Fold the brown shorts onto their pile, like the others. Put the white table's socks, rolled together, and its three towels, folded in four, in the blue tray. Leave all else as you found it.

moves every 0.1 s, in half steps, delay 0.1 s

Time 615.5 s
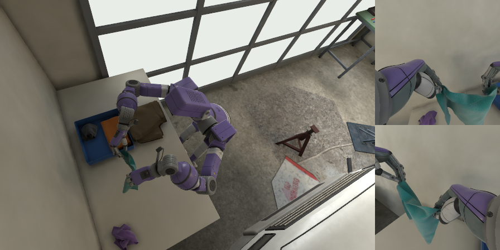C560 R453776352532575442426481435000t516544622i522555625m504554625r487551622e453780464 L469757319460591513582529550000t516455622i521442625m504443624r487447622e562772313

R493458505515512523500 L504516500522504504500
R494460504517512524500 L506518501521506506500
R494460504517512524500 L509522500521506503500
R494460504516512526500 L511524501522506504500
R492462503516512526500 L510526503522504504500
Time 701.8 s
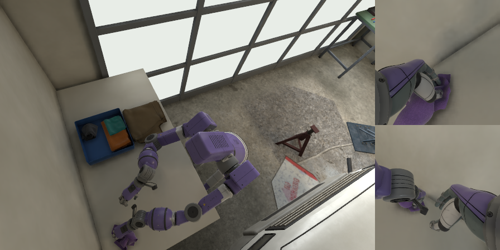C560 R464823299494596474421480443041t514519624i521575626m504575626r487575622e490821390 L450861263488599493587514548014t515465622i521436625m504435625r487438622e550799282

Lt500511502i500495500m500496500r500492500
Lt500511502m500496500r500493500
Lt500512502
Lt500508502m500500501r500501500
Lt500502501r500505500
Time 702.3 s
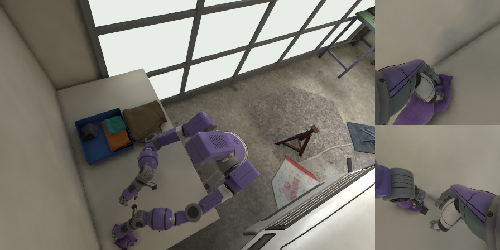C560 R464823299494596474421480443041t514519624i521575626m504575626r487575622e490821390 L450861263488599493587514548023t515470623i521431625m504431625r488431622e550799281

Lt501494499i500504499m500502499
Lt501487497i500508498m500504498
L501506498t502486496i500509498m500504498
Lt502485495i500509498m500505499r500501500
L500502500i500507499m500505500r500502500
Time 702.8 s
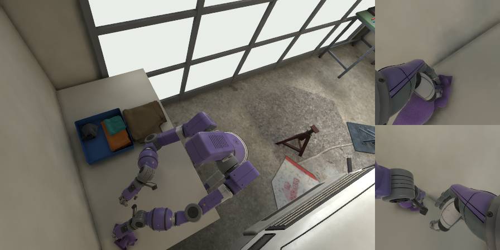C560 R464823299494596474421480443041t514519624i521575626m504575626r487575622e490821390 L450862263488599493587514548005t517457620i521439623m504435623r488435622e550799281

L500504500t500496499i500504500r500503500
Lt499500501i499502500r500503500
L500506500t499503502i500501500m500501500r500503500
Lt499505503i500499501m500500501r500503500
Lt499506502i500498501r500503500
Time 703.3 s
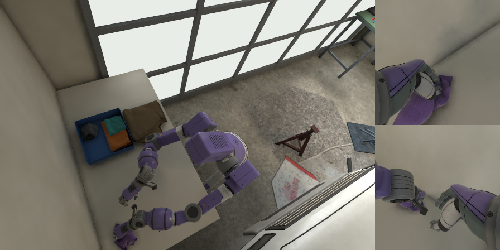C560 R464823299494596474421480443041t514519624i521575626m504575626r487575622e490821390 L450862263488599493587514548001t516456621i521441624m504438624r488439622e550799282

Lt499505502
Lt499505502r500501500
Lt499509503i500497502m500499501r500498500
Lt499510503i500498502m500501501r500497500
L503506499t499508502m500500501r500500499
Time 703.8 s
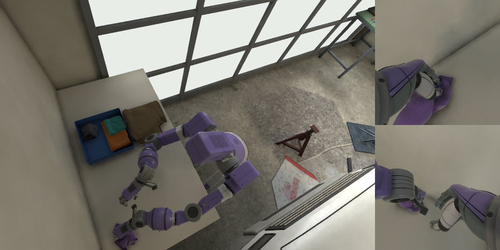C560 R464823299494596474421480443041t514519624i521575626m504575626r487575622e490821390 L450861263488599493586514548006t516460623i521440625m504438625r487440622e550799282

Lt500504501i500501500r500503500
Lt501493498i500506498m500502499r500505500
Lt501486495i500510496m500505498
Lt502484494i500510496m500505498
L500504500t502483493i499511496m500505498
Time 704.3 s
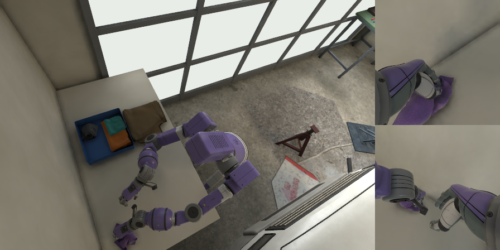C560 R464823299494596474421480443041t514519624i521575626m504575626r487575622e490821390 L450862263488599493587514548000t516457622i521443624m504441624r487443622e550799281

Lt502483492r500501500
L500506500m500504498
Lt502483492i500513495r500502500
Lm501504499
hold
Lt501482492
Lm500504498
hold
Lm500505498r500501500
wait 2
R493494510497498496500 L502490501
R488486521495496493500 L504472500
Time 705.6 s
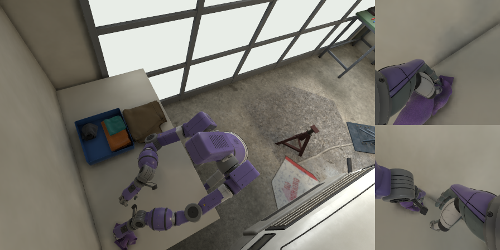C560 R464823299494596474421480443041t514519624i521575626m504575626r487575622e490821390 L450861263488599493586514548000t517456622i521443625m504443624r487446622e550799282

R482480531492492489500 L507452499
R480478535491492487500 L510440503
R483480530489494486500 L512436504501500503500i499514495
R487482522487496485500r500501500 L514436503500500504500
R488484519487496485500 L517438502498500504500e525460468
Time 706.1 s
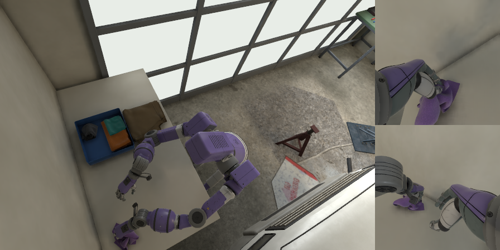C560 R460818306506594466422483440041t514519624i521575626m504575626r487575622e489821397 L452848263487599493586515548000t517456622i522443625m504444624r487446622e554793275

R488486519488498483500 L521438503498500504500t501481491
R488486516487498485500 L524438505498500504500r500501500
R491488513487498485500t501499500i500501500m500501500 L526442506498500504500
R492488512487498485500 L523440507497500505500
R492490512487498485500t500499500 L525442508497500505500
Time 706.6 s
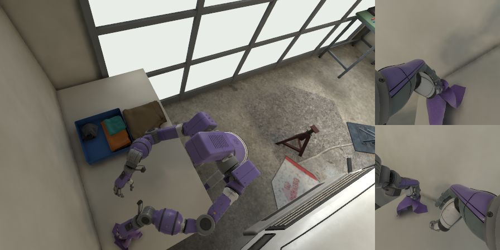C560 R458814310520588456421488440042t515518624i521576626m504575626r487576622e489821401 L458832264482598491585520548000t517456622i522443625m504444624r487447622e561784266

R492492512487498485500 L526442506498502504500e526464479
R492492512487498485500 L526442506498502504500
R493490510487498485500 L526442506496500503500
R494492508487498485500 L526442506497500505500
R494494508489498486500 L524440505497500505500
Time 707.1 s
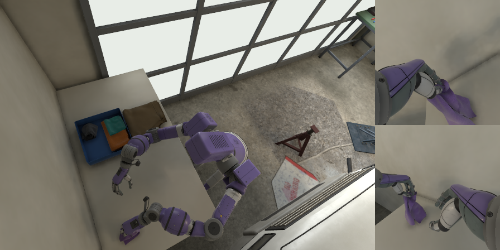C560 R456811313532578447421491439043t515518624i521576626m504576626r487576622e490822403 L465817266478597488585525547000t517456622i522443625m504444624r487447622e568776261

R494494508488498488500m500501500r500501500 L524440505498500504500
R494492508490500488500e503506504 L523440507498500504500e519466494
R496492509492500489500e502504505 L524440505498498504500
R496492507491500491500 L522440504496498503500
R494494508491502491500t500499500i500501500 L522438504498498504500
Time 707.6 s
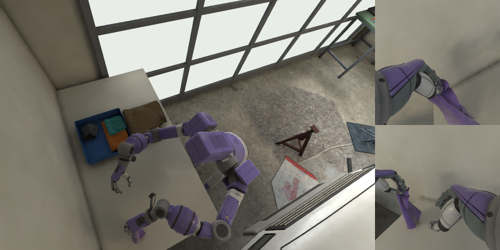C560 R455808315541569440421494439043t515518624i521576626m504577626r487577622e491824405 L471799267474595485583530547000t517456622i522443625m504444624r487447622e575767258

R495494506491502491500 L521440506498500504500
R496494507491500491500 L521440506498500504500
R496494507489500490500 L522440504496498503500
R496494507490500488500 L522440504498498504500e518470500
R497494505492500489500 L522440504498500504500e520468501
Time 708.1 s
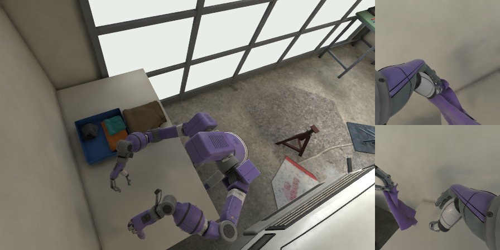C560 R454807316546560435420496440045t515517624i521577626m504577626r487577622e492825405 L476785269471594483581534547000t517456622i522443625m504444624r487447622e579762257

R497496505491500491500 L522440504498500504500
R497496505491502491500 L522440504496498503500
R495496506491502491500t500499500i500501500m500501500r500501500 L521438506498498504500
R497496505491500491500 L522438504498500504500
R498498504491500491500 L522438504497500505500
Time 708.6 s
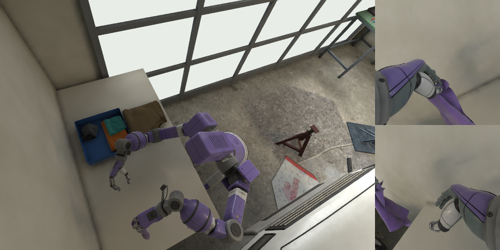C560 R454805317550551430419498441046t515517624i521577626m504577626r487577622e493827406 L482769270467593481580538547000t517456622i522443625m504444624r487447622e583755257

R498496504491500491500 L522440504e517470506
R496498503492500489500 L521442503498498504500
R498498504493500492500 L517454502498498504500
R499500502496502496500 L511470501
L504484500
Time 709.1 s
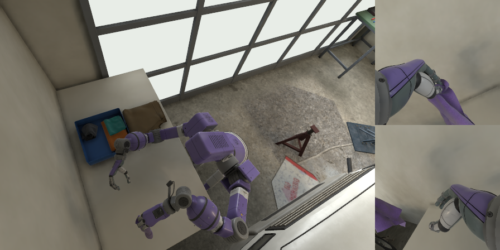C560 R453804318553541426419500441046t515516624i521578626m504578626r487578622e494829405 L487755271464591479578541547000t517456622i522442625m504444624r487447622e586748259

R500500500498500499500
R500500500
hold
hold
hold
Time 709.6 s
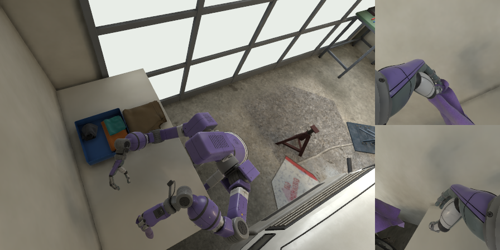C560 R453804318553540426419500442046t515516624i521578626m504578626r487578622e495830405 L487754271464591479578541547000t517456622i522442625m504444624r487447622e587748259

hold
hold
hold
hold
hold
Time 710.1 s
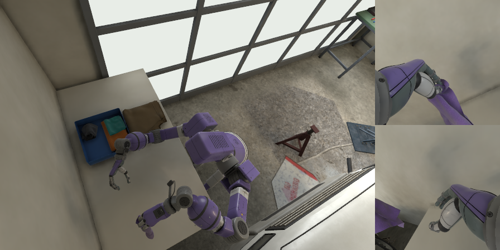C560 R453804318553540426419500441046t515516624i521578626m504578626r487578622e495830405 L487754271464591479578541547000t517456622i522442625m504444624r487447622e587748259

hold
hold
hold
hold
hold
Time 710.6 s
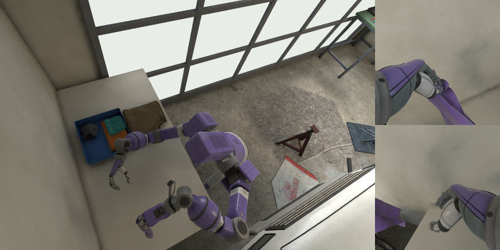C560 R453804318553540426419500441046t515516624i521578626m504578626r487578622e495830405 L487754271464591479578541547000t517456622i522442625m504444624r487447622e587748259

R512500490496506498500i500499500m500499500
R525502481493512496500t500501500r501499500
R537502471489518495500t501506499i500496499m500498499
R542498469487524494500t500502500i500498500m500498500r500498500
R548498466486526493500t500504500i500497500m500498500
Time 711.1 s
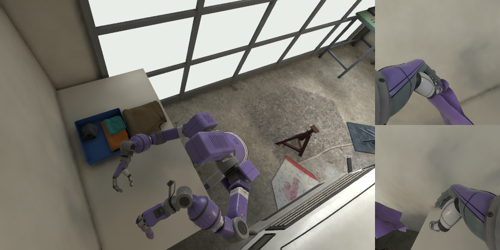C560 R460804313545534417412499452040t515520624i521575625m504576625r488577622e501836405 L487754271464591479578541547000t517456622i522442625m504444624r487447622e587748259

R550498467483526494500t500509499i500494499m500497499r500498500
R551498465483526494500t500502500i500498500m500499500r500498500
R548496466484526492500t500506499i500496499m500497499r500497500
R548496466484528492500t500498501i500501501m500501501
R547496468483528494500i500500501m500498501r500497500e570538454
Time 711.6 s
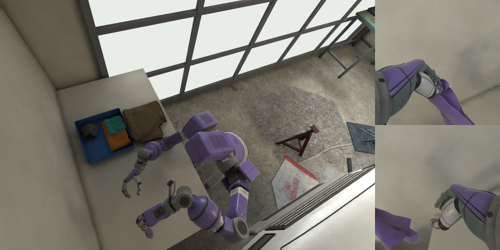C560 R472802303524518405403500475031t515526624i521570625m504573625r487573622e516849397 L487754271464591479578541547000t517456622i522442625m504444624r487447622e587748259

R546494469481528497500t500499500i500500501m500500501e568532462
R545494471483528498500t501508499i500495499m500497499r500497500e570528463
R497502501500500500500t500501500i500498499m500499499
R500500500t500505499i500495499m500497499r500499500
Rt500510497i500493498m500495499
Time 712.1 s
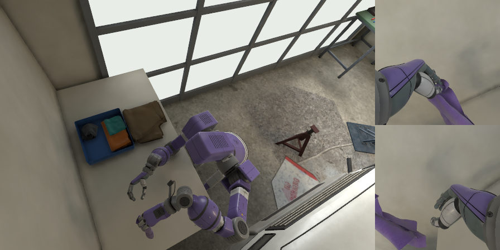C560 R476801300515512402401499484027t516527624i521568625m504571625r487570622e522852393 L488754271464591479578541547000t517456622i522442625m504444624r487447622e587748259

Rt501515496i500492498m500495499
Rm500496499
R498500499m500497500
R498492499500500500500
R498486499
